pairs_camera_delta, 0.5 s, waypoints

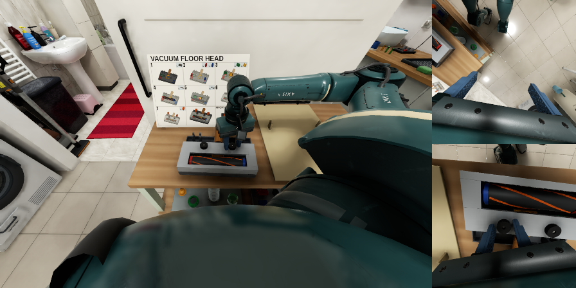R 59 3 522, 0 66 75, -96 22 -19, 37. L -357 31 160, 0 66 75, -82 42 -37, 110. Base. Head -34 49. Camera 1302, 0 -66 -75

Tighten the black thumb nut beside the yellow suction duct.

R: position x=+0 y=+0 z=+0 rotation rx=-0.1 ry=-32.5 rz=-37.5 grip=-19 | L: position x=+0 y=+0 z=+0 | base forward=+0 left=+0 turn_left=+0.0 | head pan=+0.1 tilt=+0.0
